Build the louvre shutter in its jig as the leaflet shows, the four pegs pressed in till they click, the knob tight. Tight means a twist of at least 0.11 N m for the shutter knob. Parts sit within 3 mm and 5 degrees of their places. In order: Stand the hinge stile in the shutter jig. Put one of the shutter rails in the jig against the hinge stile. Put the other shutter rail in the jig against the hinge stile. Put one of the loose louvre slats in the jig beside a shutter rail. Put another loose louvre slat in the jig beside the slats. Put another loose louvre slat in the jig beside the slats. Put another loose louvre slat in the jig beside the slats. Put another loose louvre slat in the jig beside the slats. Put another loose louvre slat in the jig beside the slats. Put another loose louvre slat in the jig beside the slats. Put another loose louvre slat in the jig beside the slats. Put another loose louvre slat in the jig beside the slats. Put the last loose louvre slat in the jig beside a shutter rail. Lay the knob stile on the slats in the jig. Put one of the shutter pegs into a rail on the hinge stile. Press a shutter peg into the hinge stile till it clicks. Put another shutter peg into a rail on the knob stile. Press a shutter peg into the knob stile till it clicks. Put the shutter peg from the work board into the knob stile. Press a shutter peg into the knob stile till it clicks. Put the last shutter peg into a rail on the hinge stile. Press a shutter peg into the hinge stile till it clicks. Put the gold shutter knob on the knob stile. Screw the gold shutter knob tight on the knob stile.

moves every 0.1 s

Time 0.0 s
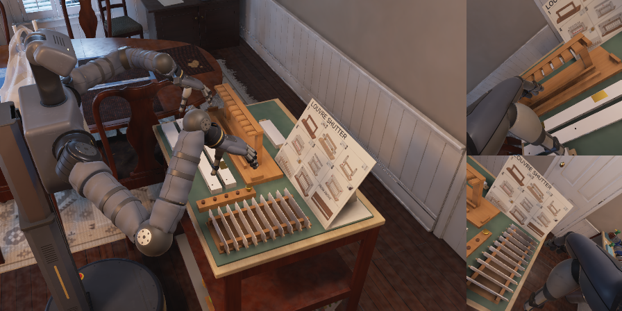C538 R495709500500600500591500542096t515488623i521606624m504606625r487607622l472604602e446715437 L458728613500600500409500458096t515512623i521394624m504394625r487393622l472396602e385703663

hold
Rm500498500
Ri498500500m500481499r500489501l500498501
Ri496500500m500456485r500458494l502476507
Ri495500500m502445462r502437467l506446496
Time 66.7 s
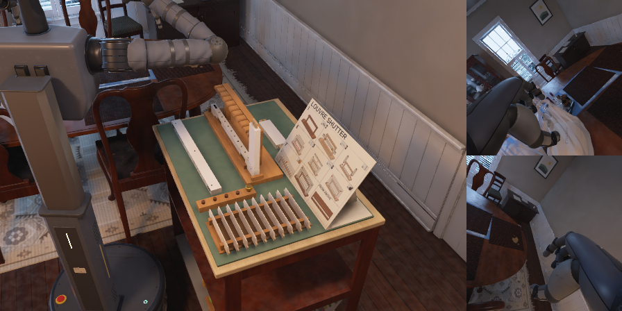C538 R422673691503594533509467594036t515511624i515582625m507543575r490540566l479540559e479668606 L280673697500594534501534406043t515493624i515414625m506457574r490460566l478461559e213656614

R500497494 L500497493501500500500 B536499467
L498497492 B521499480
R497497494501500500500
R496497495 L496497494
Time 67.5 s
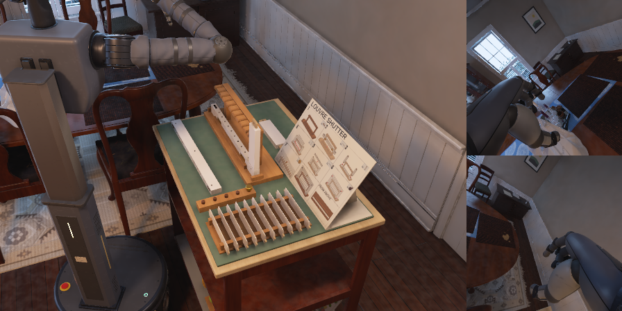C538 R431673694506594534515466593036t515511624i515582625m507543575r490540566l479540559e482668608 L289672709502594535495535406043t515493624i515414625m506457574r490460566l478461559e217656632

hold
hold
hold
hold
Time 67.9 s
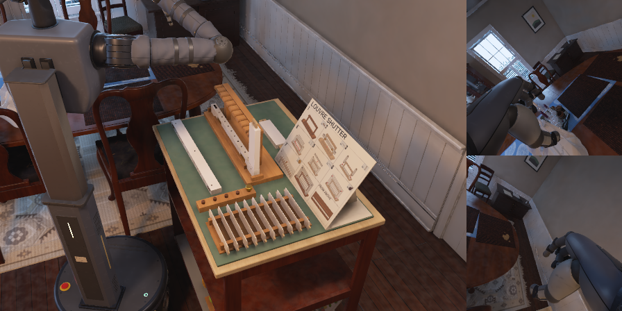C538 R431673695505594534515466593036t515511624i515582625m507543575r490540566l479540559e482668608 L289672709502594535495535406043t515493624i515414625m506457574r490460566l478461559e217656632

R510511499499505499500t501495500i500505500
R522522499497510498500
R532531498495514498500t500496500
R537536497494517499500
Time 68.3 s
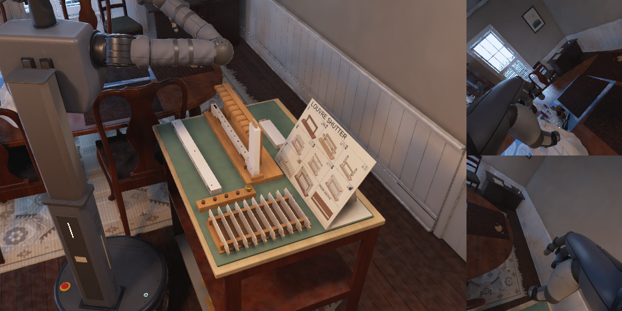C538 R437679694510595530523468592042t515507624i515586625m507543575r490540566l479540559e483669604 L289672710502594535495535406043t515493624i515414625m506457574r490460566l478461559e217656632

R539538498493518500500
R539538499493518501500
R539537500493518502500
R540537501493518503500
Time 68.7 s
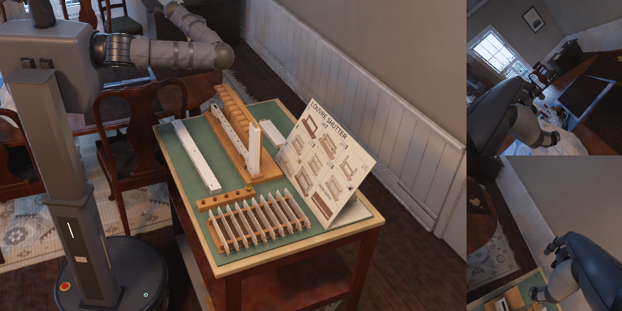C538 R456697693516598515550479584043t515507624i515587625m507543575r490540566l479540559e484671601 L289672709502594535495535406043t515493624i515414625m506457574r490460566l478461559e217656632

R540537501493518504500
R540537499493517504500
R541536498493517505500
R541536498494517506500
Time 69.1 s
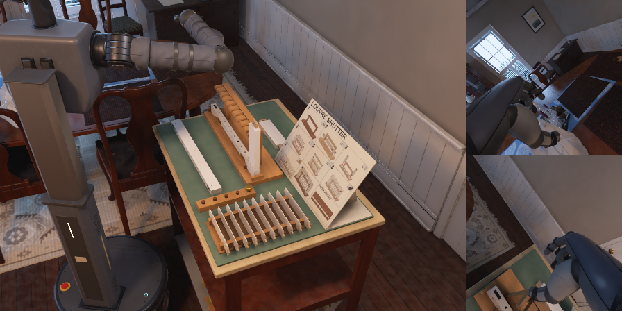C538 R474714693511599500572492569043t515507624i515587625m507543575r490540566l479540559e483674601 L289672710502594535495535406043t515493624i515414625m506457574r490460566l478461559e217656632

R541537497495517507500e499504501
R542537495496516507500
R543536493496515507500
R542537490497514508500
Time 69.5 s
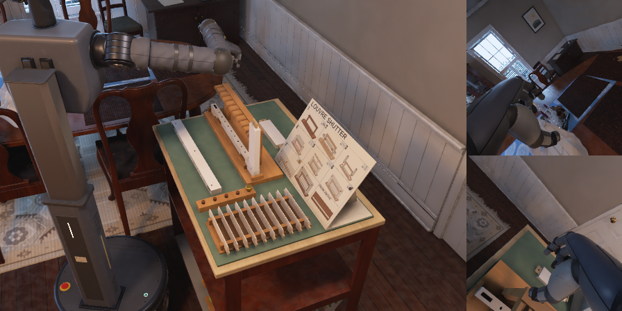C538 R492730691498600491586506550043t515507624i515587625m507543575r490540566l479540559e482677601 L289672710502594535495535406043t515493624i515414625m506457574r490460566l478461559e217656632

R541536488499513508500
R540536485500512507500
R539536482500511506500
R538535479501510505500
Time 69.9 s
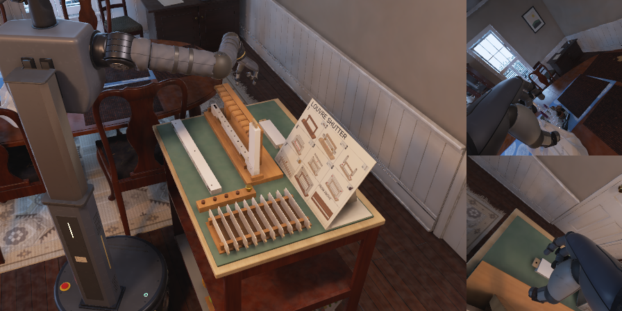C538 R509746685485598491593517533043t515507624i515587625m507543575r490540566l479540559e482680601 L289672710502594535495535406043t515493624i515414625m506457574r490460566l478461559e217656632

R536535475504507504500
R534535472505505503500
R532534468506503502500
R529534467507502500500
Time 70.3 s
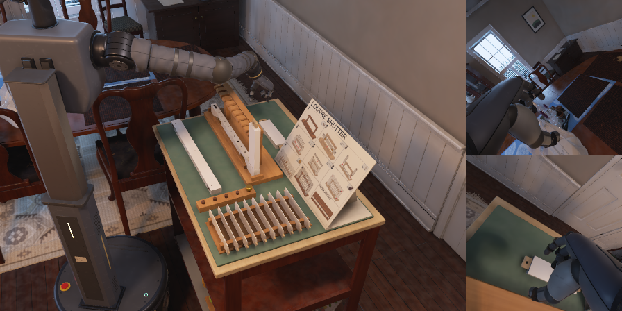C538 R524761673479598499594521527043t515507624i515587625m507543575r490540566l479540559e482682596 L289672710502594535495535406043t515493624i515414625m506457574r490460566l478461559e217656632

R526535465509499498500
R522535465509496497500
R515531472508494496500
R508525482506494495500e499505494
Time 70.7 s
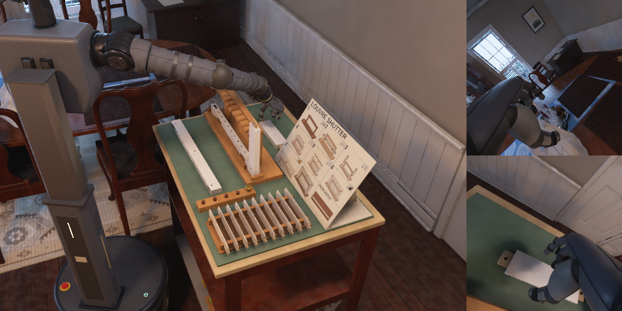C538 R533776660482598510593514534043t515507624i515587625m507543575r490540566l479540559e482684588 L289672709502594535495535406043t515493624i515414625m506457574r490460566l478461559e217656632

R503515492503496497500
hold
hold
hold
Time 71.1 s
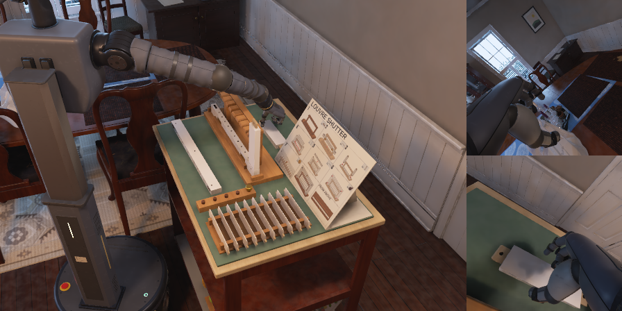C538 R534780658484598512592511537043t515507624i515587625m507543575r490540566l479540559e482685588 L289672710502594535495535406043t515493624i515414625m506457574r490460566l478461559e217655632

hold
hold
R500507500
R499513501
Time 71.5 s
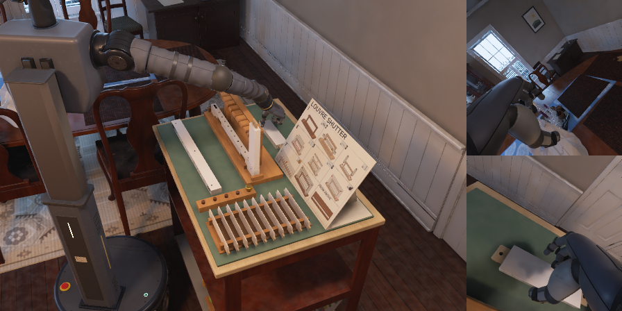C538 R534781658484598512592511537043t515507624i515587625m507543575r490540566l479540559e481686589 L289672709502594535495535406043t515493624i515414625m506457574r490460566l478461559e217655632

R499515501
R500514501
R500511500
R500508500
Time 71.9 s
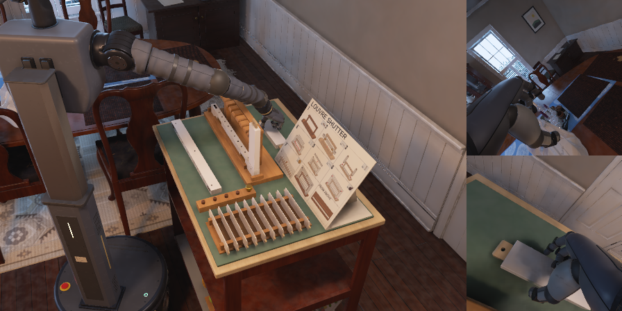C538 R534787658484598512592511537043t515507624i515587625m507543575r490540566l479540559e479691591 L289672710502594535495535406043t515493624i515414625m506457574r490460566l478461559e217655632

hold
hold
hold
R500500499
Rt500504500i500495500
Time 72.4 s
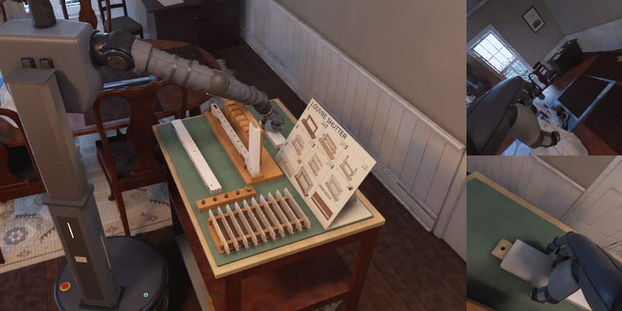C538 R534788658484598512592511537043t515507624i515587625m507543575r490540566l479540559e479692592 L289672710502594535495535406043t515493624i515414625m506457574r490460566l478461559e217655632

Rt500505500i500494500
Rt500505500i500494500
Rt500504500i500494500
Rt500503500
Rt500498500i500500501
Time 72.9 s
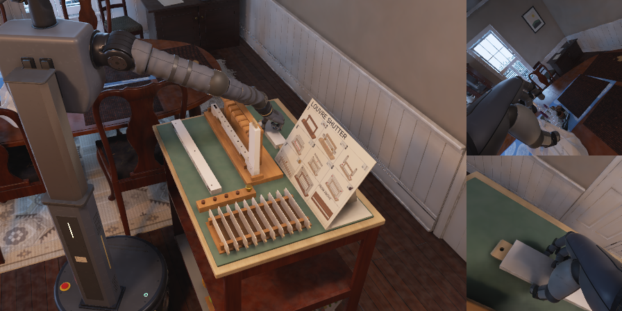C538 R534788658484598512592511537035t515511624i515580626m507543575r490540566l479540559e479692592 L289672710502594535495535406043t515493624i515414625m506457574r490460566l478461559e217655632

Rt501510499i501490499m500500498r500500499
Rt502522497i502478496m500500497r500500497l500500497
Rt502531494i503470492m500500497
Rm500500497r500500497
R500499500t502532493i503469492m500500497r500500497l501501498
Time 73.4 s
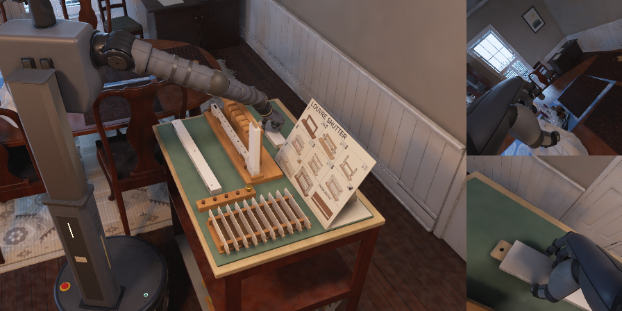C538 R534788658484598512592510537032t514513624i515578625m507543571r490540563l479540556e479692592 L289672710502594535495535406043t515493624i515414625m506457574r490460566l478461559e217655632

R500496500m500500497r500500497l501501498
R500492500m500500497r500500497l500501498
R500487500
R500483500m500500497r500501497l500500498
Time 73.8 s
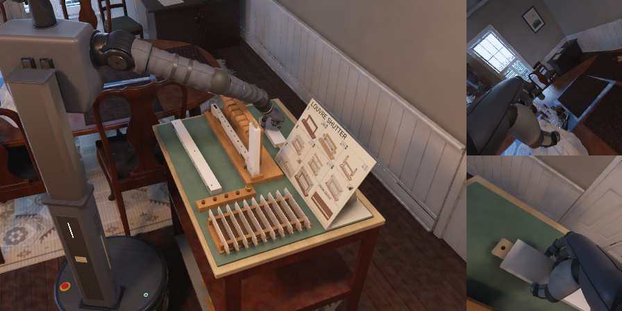C538 R534784658484598512592510537032t514514624i513578625m507543567r490540560l479541554e480689590 L290672710502594535495535406043t515493624i515414625m506457574r490460566l478461559e217655632

R500477500
R499474500m500500497r500501498l500501498
R499476501495495499500
R499479503489489498500m500501498r499501499l500501498
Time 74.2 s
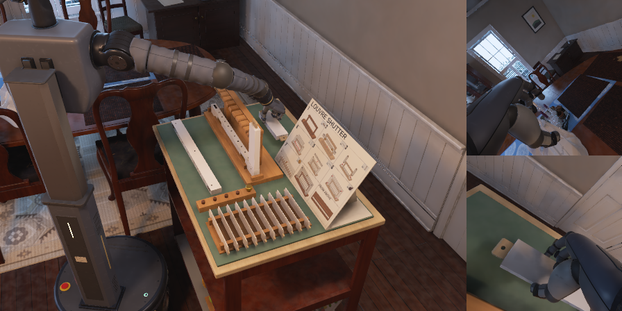C538 R534774658485599506590511541032t514514624i513578625m507543564r490541557l478542552e483681587 L289672709502594535495535406043t515493624i515414625m506457574r490460566l478461559e217655632

R499480505486487497500
R499479506486487497500
R498477507486486497500i505469492m500501499r500501499
R496475508486486497500
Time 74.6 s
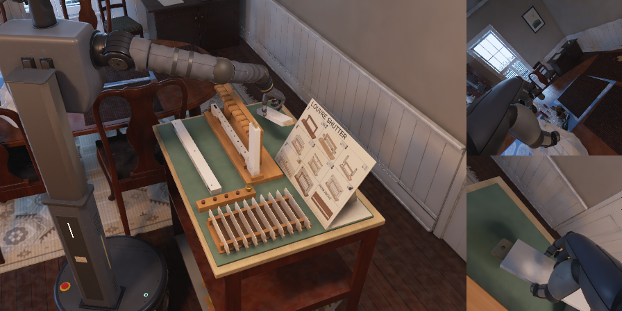C538 R534765660491598483581517556032t514514624i514578625m507545563r490542556l478542551e483679590 L290672710502594535495535406043t515493624i515414625m506457574r490460566l478461559e217655632

R495474509486486496500
R494472510487486496500
R493469512487486496500
R490467514487486496500
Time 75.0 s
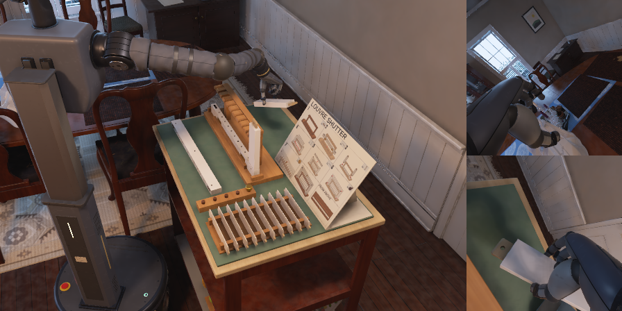C538 R531752664503593463569524568032t514514624i514578625m507545562r490542556l478542550e484677593 L289672709502594535495535406043t515493624i515414625m506457574r490460566l478461559e217655632

R486464515487486496500
R482461516488486496500
R475458517489486495500
R469457516490486494500t501531493r500501500
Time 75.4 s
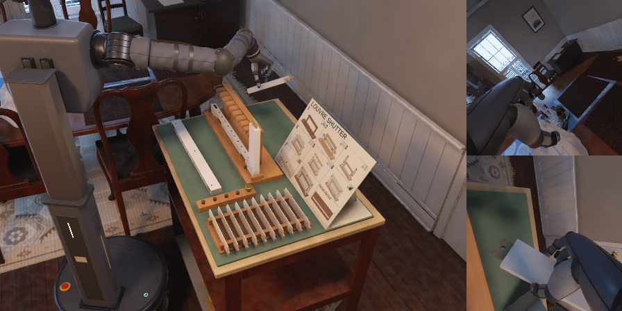C538 R525737670516586452558531575032t515514624i514578625m507545562r490542556l478542550e484675598 L290672710502594535495535406043t515493624i515414625m506457574r490460566l478461559e217655632

R463460513492486493500
R457465510494486493500
R452471507496486491500
R449477504499486489500e502492497
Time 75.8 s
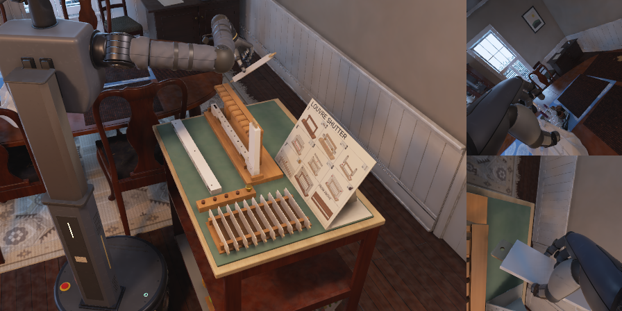C538 R505720674541577451543531585032t514514624i514578625m507545562r490543556l478542550e484672598 L289672710502594535495535406043t515493624i515414625m506457574r490460566l478461559e217655632

R449486502500486488500
R451492500501486487500
R454499499502487487500
R457504498502488487500
